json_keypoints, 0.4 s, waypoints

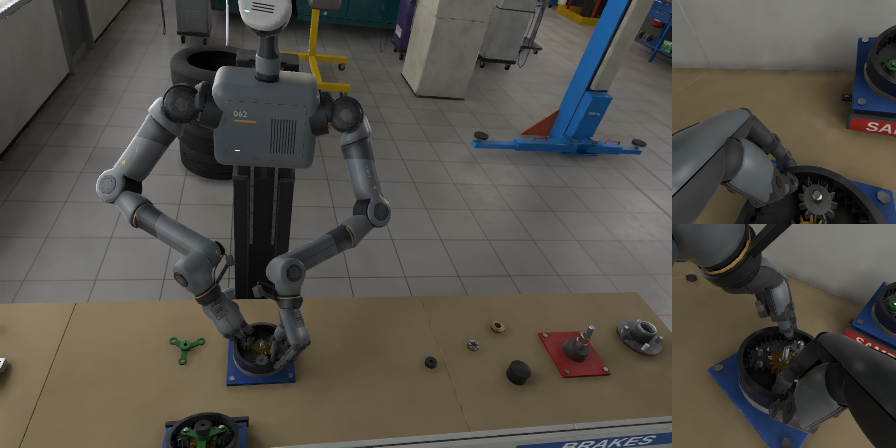R 501 -33 50, -24 38 -89, 90 43 -6, 0, tips 17 33 124, 24 53 124, 6 45 64, -14 43 56. L 600 50 53, 24 -37 -90, -77 -64 6, 0, tips 17 -36 124, 24 -56 126, 6 -45 64, -14 -43 57. Base. Camera 1276 1 1034, -77 16 -62, 10 99 13
{"right": {"points": [530.0, -78.8, 157.3, 492.2, -37.2, 50.8, 510.2, -28.5, 49.7], "thumb": [16.5, 32.5, 124.1], "index": [24.0, 52.7, 124.1], "middle": [5.6, 44.6, 63.7], "ring": [-13.6, 42.9, 56.4]}, "left": {"points": [571.7, 95.1, 160.6, 592.3, 43.8, 53.6, 607.7, 56.5, 52.3], "thumb": [17.0, -35.9, 123.6], "index": [24.2, -56.0, 126.2], "middle": [5.6, -45.0, 63.6], "ring": [-13.5, -42.7, 56.7]}, "base": [0.0, 0.0, 0.000]}

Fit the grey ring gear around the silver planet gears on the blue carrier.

{"right": {"points": [529.6, -83.7, 182.3, 488.2, -43.9, 76.1, 513.2, -31.8, 74.5], "thumb": [17.4, 26.4, 123.1], "index": [25.1, 61.0, 124.0], "middle": [5.6, 44.1, 66.7], "ring": [-13.5, 42.5, 58.9]}, "left": {"points": [572.8, 105.1, 185.6, 590.9, 51.8, 78.8, 611.2, 68.5, 77.1], "thumb": [16.9, -28.3, 123.6], "index": [24.8, -63.4, 125.1], "middle": [5.6, -44.5, 66.6], "ring": [-13.5, -42.2, 58.8]}}
